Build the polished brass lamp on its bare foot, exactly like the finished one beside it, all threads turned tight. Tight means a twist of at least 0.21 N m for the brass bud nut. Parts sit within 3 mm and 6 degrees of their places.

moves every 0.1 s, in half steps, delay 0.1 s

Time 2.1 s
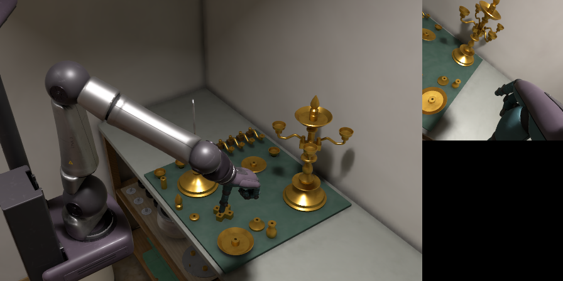C536 R512726490500600500584500554072t515488623i515606624m506543574r490540566l479539560e416632488

hold
hold
R502508516t500502501i500498501
R506518540503500501500t500512501i500489501
R514534574503500503500i500488501
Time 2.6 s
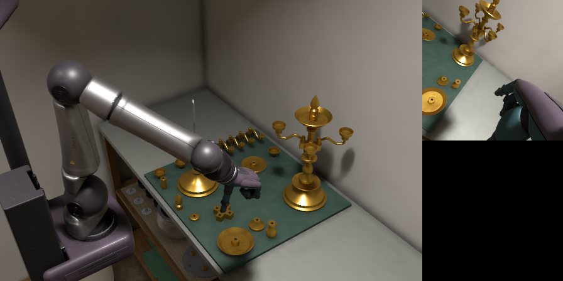C536 R513728492500600500584500554067t515490624i515601625m506543574r490540566l479539560e417633488

R517546602505500502500t500513501i500487500
R523556625505500502500i500488500
R524562640508500504500t500506498i500487500
R524566646508500504500t500509499i500487500
R526566650508500504500t500511500i500495500
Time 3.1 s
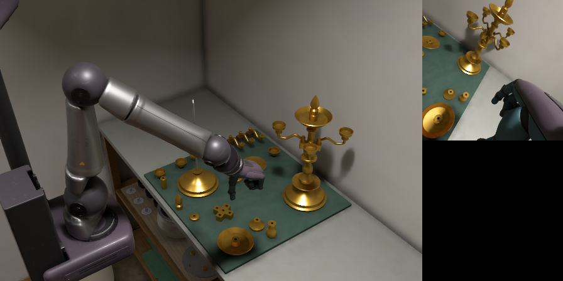C536 R517737513497600503584501554042t515506624i515581625m506543574r490540566l479539560e424634488

R526566650508500504500t500511500i500495500
R526566650508500504500t500505500i500494499m500500499r500500499l500501499
R524568651508500504500i500498500m501500500r500500499l500501500
R524568651508500504500i500499500m500500501
R526566650507500502500t501511499i501490499m500500499r500500499l501500499
